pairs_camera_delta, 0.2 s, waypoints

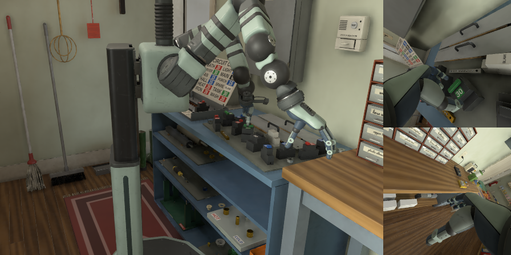R 288 52 816, -1 94 33, 88 17 -44, 81, tips 13 -10 103, 18 89 104, 3 90 105, -11 90 102. L 256 -27 1483, -1 94 34, -25 32 -91, 39, tips 13 -4 104, 13 -74 105, 5 -36 62, -9 -34 55. Base. Camera 566, 1 -94 -33

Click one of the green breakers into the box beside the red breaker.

R: position x=+0 y=+0 z=+0 | L: position x=-1 y=+3 z=+4 grip=-1 thumb thumb_x=+0 thumb_y=-2 thumb_z=+0 index index_x=+0 index_y=+2 index_z=+0 middle middle_x=+0 middle_y=+0 middle_z=-1 ring ring_x=+0 ring_y=+0 ring_z=+0 | base forward=+0 left=-1 turn_left=+0.0
